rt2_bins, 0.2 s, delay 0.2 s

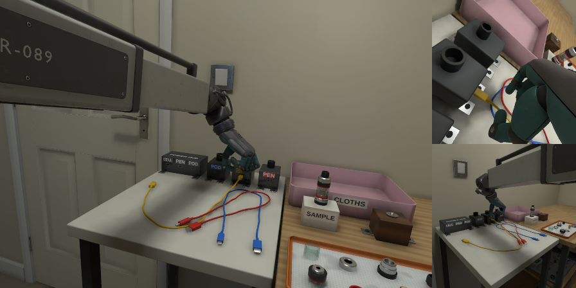R 760 -233 49, 1 9 -100, -11 -99 -10, 11, tips 16 26 105, 17 70 105, 7 34 80, -8 29 72, -18 31 63. Base. Camera 36 -300 302, 96 18 -22, 20 -98 6

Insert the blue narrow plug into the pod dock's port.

0 107 128 134 129 129 179 224 128 128 128 128 128 128 128 129 129 128 128 130 128 128 128 128 128 128
